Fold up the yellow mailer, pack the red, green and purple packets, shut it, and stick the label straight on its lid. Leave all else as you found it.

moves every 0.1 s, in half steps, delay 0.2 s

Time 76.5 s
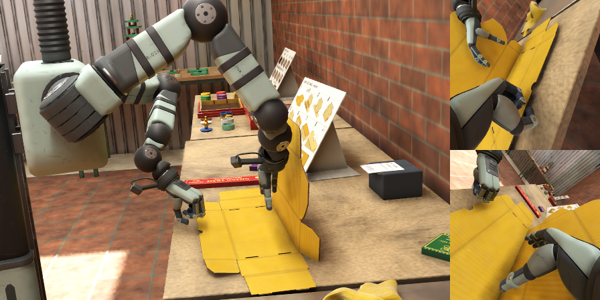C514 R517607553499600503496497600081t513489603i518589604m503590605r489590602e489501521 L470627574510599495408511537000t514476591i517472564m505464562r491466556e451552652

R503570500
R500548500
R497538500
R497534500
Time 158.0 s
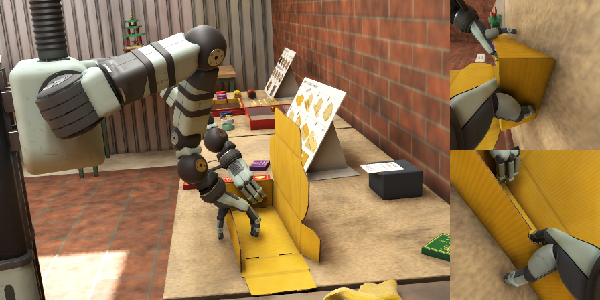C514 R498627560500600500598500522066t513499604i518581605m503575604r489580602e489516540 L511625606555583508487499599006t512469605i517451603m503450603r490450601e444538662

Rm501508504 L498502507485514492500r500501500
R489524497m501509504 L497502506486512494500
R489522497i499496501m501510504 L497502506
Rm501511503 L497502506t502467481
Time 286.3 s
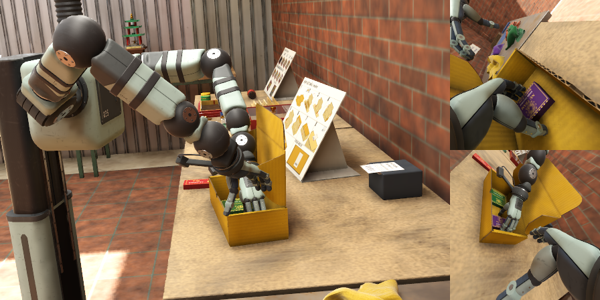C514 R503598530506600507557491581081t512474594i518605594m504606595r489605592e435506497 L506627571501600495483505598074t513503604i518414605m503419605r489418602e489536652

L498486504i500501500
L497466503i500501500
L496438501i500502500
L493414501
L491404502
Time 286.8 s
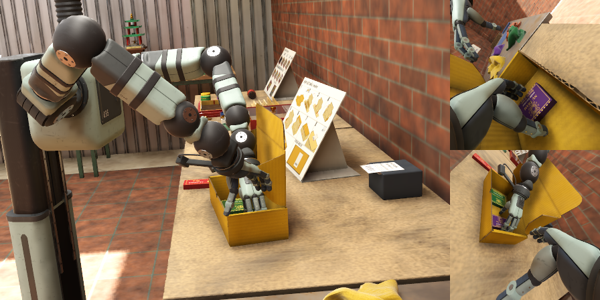C514 R503598530506600507557491581081t512474594i518605594m504606595r489605592e435506497 L506625571501600495483505598075t513504604i518416605m503418605r489417603e489533653

L484406501e489442515
L461418495e488450511
L441440500e488458508
L449472536500502500500e491472535
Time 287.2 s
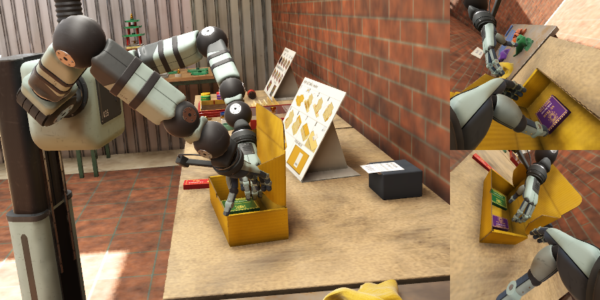C514 R503598530506600507557491581081t512474594i518605594m504606595r489605592e435506497 L504604570501600495483505598074t513504604i518418605m503418605r489417603e487519656

L469500576500504500500e495494566
L478512598500504500500
L479514599500506500500
L480514597500506500500
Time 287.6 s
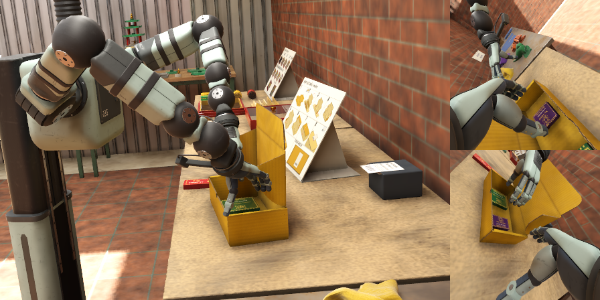C514 R503598530506600507557491581081t512474594i518605594m504606595r489605592e435506497 L494597578501600495484505599074t513504604i518418605m503418605r489417602e485512665

L478512595500504500500
L478512595501504501500
L480514597501506501500e463518590
Re500508497 L480514597500506500500e454524590
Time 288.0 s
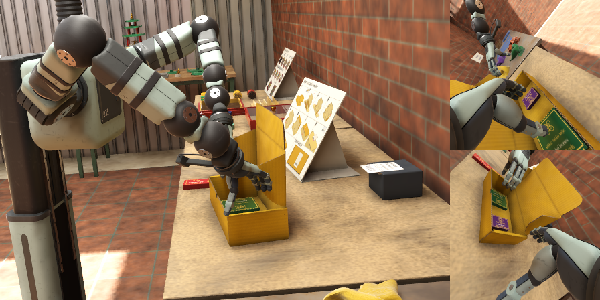C514 R503598530506600507557491581081t512474594i518605594m504606595r489605592e435506497 L489600599502600495488505599074t513504604i518418605m503418605r489417602e480513685

L481514598500504500500e445522588
L484512595501504501500
L488514597501506501500
L498514596500506500500
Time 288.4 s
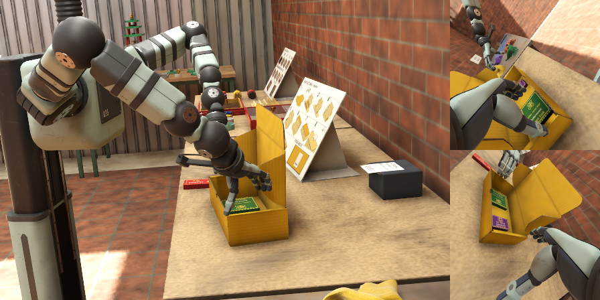C514 R503598530506600507557491581081t512474594i518605594m504606595r489605592e435507497 L485603621501600495492506599074t513504604i518418605m503418605r489417602e469517705

L506512597500506500500
L515512597501506501500
L521514595503506500500
L526514592501506499500
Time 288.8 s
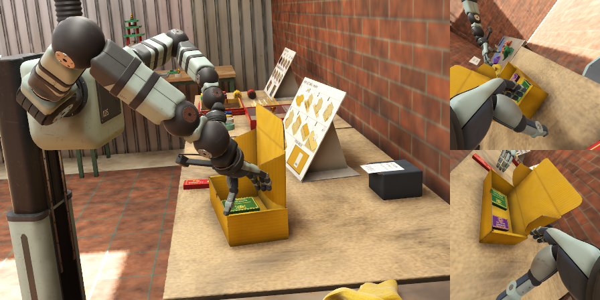C514 R503598530506600507557491581081t512474594i518605594m504606595r489605592e435507497 L484606642501600494496506600074t513504604i518418605m503418605r489417602e453523721

L525512588e474522513
L513506553501502501500e487516509
Le503502497
L500498500
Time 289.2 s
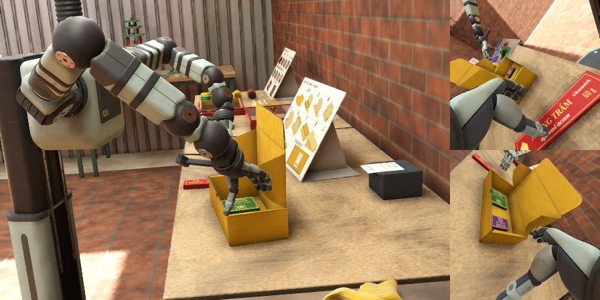C514 R503598530506600507557491581081t512474594i518605594m504606595r489605592e435507497 L489609662501600494500506600074t513504604i518418605m503418605r489417602e444529726

L499496499501500499500
hold
hold
hold
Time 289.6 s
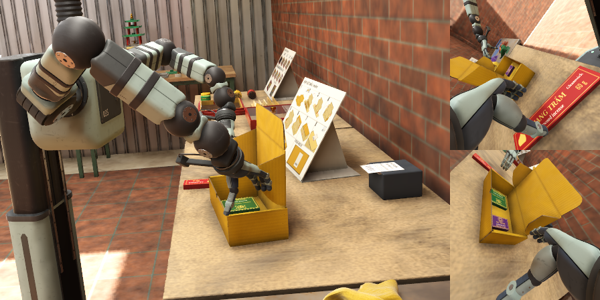C514 R503598530506600507557491581081t512474594i518605594m504606595r489605592e435507497 L490609665500600495501505600074t513504604i518418605m503418605r489417602e443530727

hold
L497500497
hold
L499498499
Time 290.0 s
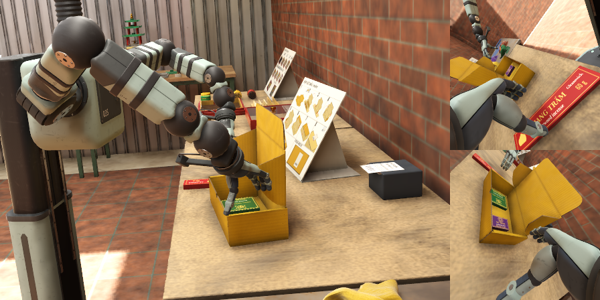C514 R503598530506600507557491581081t512474594i518605594m504606595r489605592e435507497 L490609665500600495500505600074t513504604i518418605m503418605r489417602e443530727

hold
hold
hold
L497520500
L499542499
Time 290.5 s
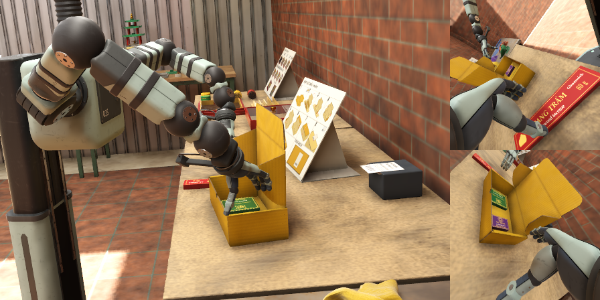C514 R503598530506600507557491581081t512474594i518605594m504606595r489605592e435507497 L490609664500600495500505600074t513504604i518418605m503418605r489417602e444530726

L499550499500502500500
L500548500
L500542500
L497534500
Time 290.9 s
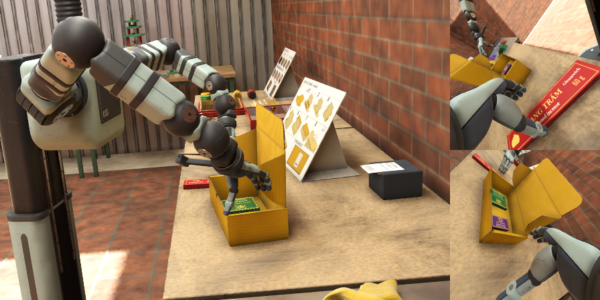C514 R503598530506600507557491581081t512474594i518605594m504606595r489605592e435507497 L490617664500600495501505600074t513504604i518418605m503418605r489417602e448529725

L497532500
L499530501
L499518501
hold
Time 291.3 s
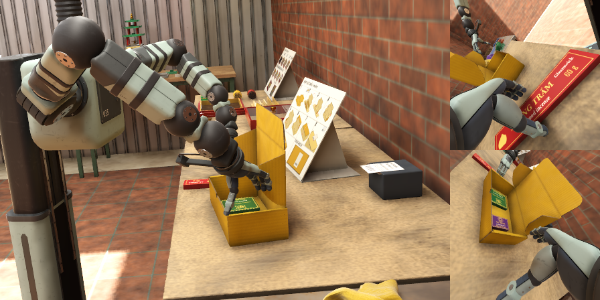C514 R503598530506600507557491581081t512474594i518605594m504606595r489605592e435507497 L490625664500600495501505600074t513504604i518418605m503418605r489417602e453531722

L497498500
hold
Lt499497500i500503500m500502500r500501500
Lt500494500i500506500m500505500r500504500
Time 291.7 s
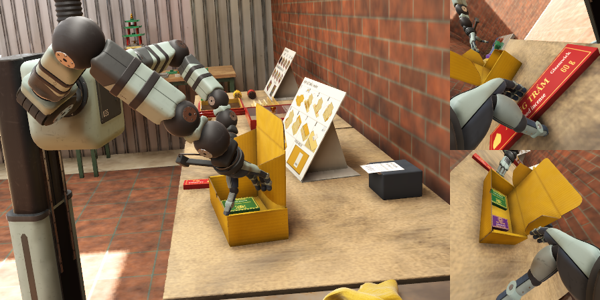C514 R503598530506600507557491581081t512474594i518605594m504606595r489605592e435507497 L490628664500600495501505600074t513504604i518418605m503418605r489417602e454531721

Lt500494500i500506500m500505500
Lt500494500i500506500m500505500r500504500
Lt500494500i500506500m500505500r500504500
Lt500494500i500506500m500505500r500504500
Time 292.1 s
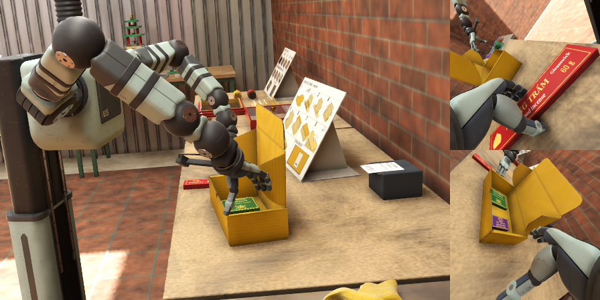C514 R503598530506600507557491581081t512474594i518605594m504606595r489605592e435507497 L490628664500600495501505600065t513500604i517423605m503422605r489420602e454531721

Lt500494500i500506500m500505500r500504500
Lt500494500i500506500m500505500r500504500
Lt500494500i500505500m500505500r500504500
Lt500495500i500501500m500505500r500504500
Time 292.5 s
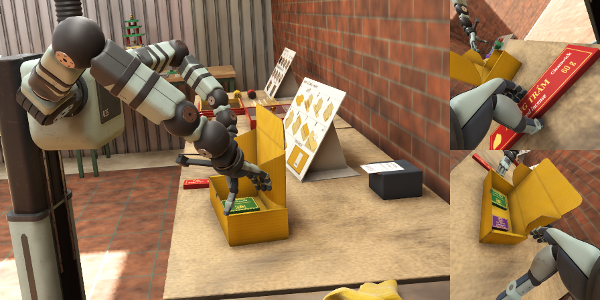C514 R503598530506600507557491581081t512474594i518605594m504606595r489605592e435507497 L490628664500600495501505600053t513494604i517430605m503428605r489425602e454531721

Lt500500501m500505500r500505500
Lt500497500i500501500m500501500r500506500
Lt500491500i500505500r500507500
Lt501485498i500508499m500502499
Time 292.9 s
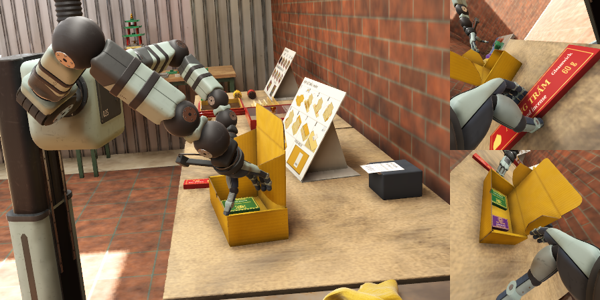C514 R503598530506600507557491581081t512474594i518605594m504606595r489605592e435507497 L490628664500600495501505600048t513493605i517432605m503433605r490431602e454531721

Lt501483498i500508499m500504499r500502499
Lt501483498i500508499r500503499
Lr500502499
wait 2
R497460500 L497488500
R497422500 L497474500
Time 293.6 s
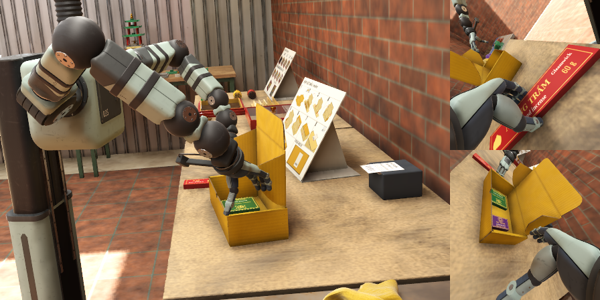C514 R503598530506600507557491581081t512474594i518605594m504606595r489605592e435507497 L490628664500600495501505600045t513491604i518434605m503433605r489433602e454531721

R497406500 L497452500
R496414501 L496434498
R497446500 L499426499
R499484499 L499432499
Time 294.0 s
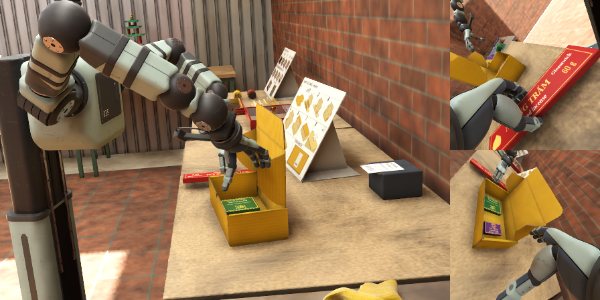C514 R503582530506600507557491581081t512474594i518605594m504606595r489605592e429500498 L490620664500600495501505600045t513491604i518434605m503433605r489433602e451530723

L499458499
hold
L497498500
R496498501
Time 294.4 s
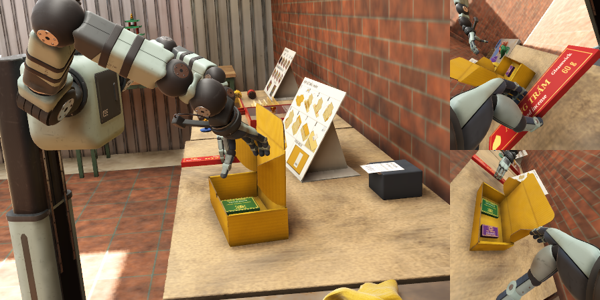C514 R504578530506600507558491581081t512474594i518605594m504606595r489605592e427497499 L490609664501600495501505600045t513491604i518434605m503433605r489433602e445528726

B500499501
B499492509
B496479524
B494464540
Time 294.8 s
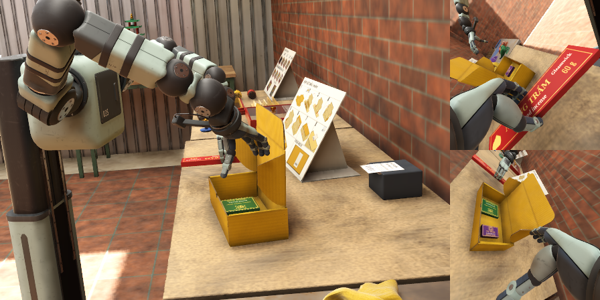C514 R504578531505600507557491582081t512474594i518605594m504606595r489605592e427497498 L490609664500600495501505600045t513491604i518434605m503433605r489433602e444528726

B493453553
B493446560
Lt499484498 B493444563
B493446561
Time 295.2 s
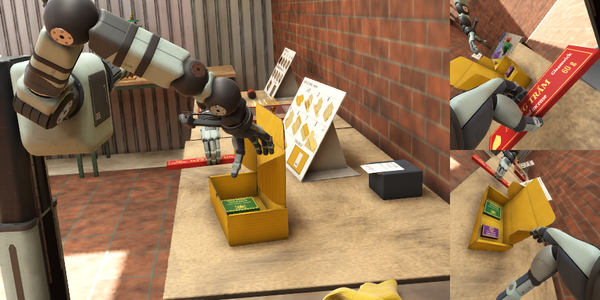C514 R508578530505600508546491588081t512474594i518605594m504606595r489605592e434497489 L477609660501600495488505599045t513491604i518434605m503433605r489433602e427528718

B494455552
B496466539
B497480523
hold
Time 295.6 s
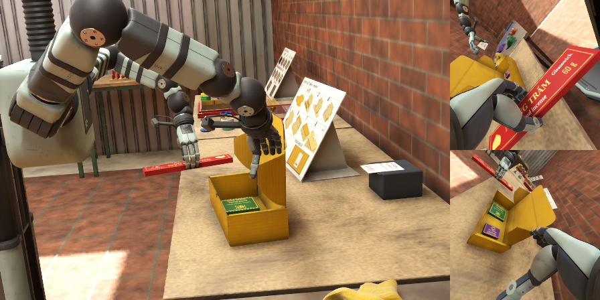C514 R514578529503600509530491595081t512474594i518605594m504606595r489605592e450497477 L461609653502600496471505596045t512491604i518434605m503433605r489433602e401528700

hold
hold
hold
hold
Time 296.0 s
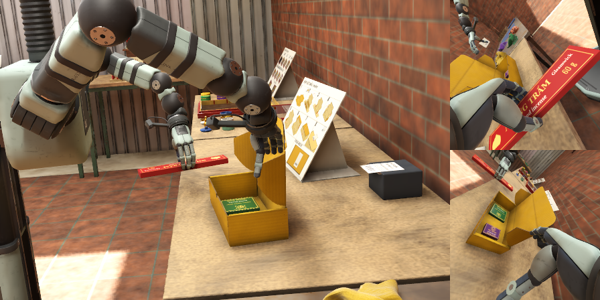C514 R515578531503600508528491596081t512474594i518605594m504606595r489605592e453497475 L459609652502600495468505595045t512491604i518434605m503433605r489433602e395528696

hold
hold
hold
hold
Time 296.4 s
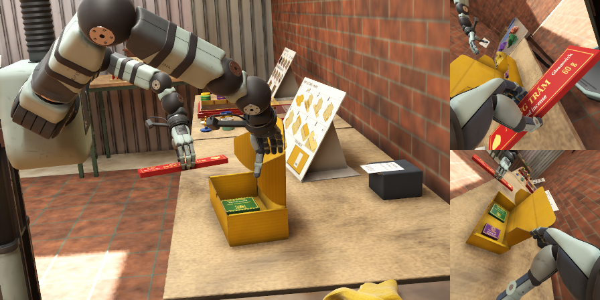C514 R515578530503600508528491596081t512474594i518605594m504606595r489605592e453497475 L459609652502600495469505595045t512491604i518434605m503433605r489433602e395528696

L510494475500484500500
L522490447500468500500
L527488438500464500500
L527486438500462500500t501484498r501502500
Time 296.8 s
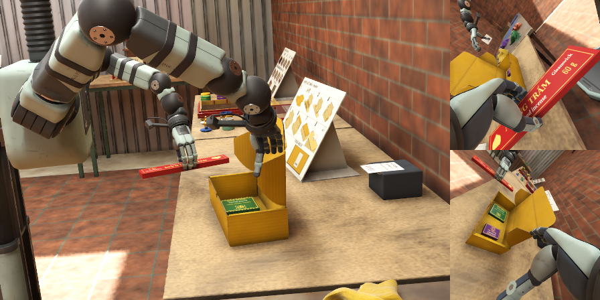C514 R515578530503600508528491596081t512474594i518605594m504606595r489605592e453497475 L461609649502600495461505592045t512491604i518434605m503433605r489433602e396528696

L527486440499462499500
L526488442499464499500
L526488442500464500500
L527488440500462500500
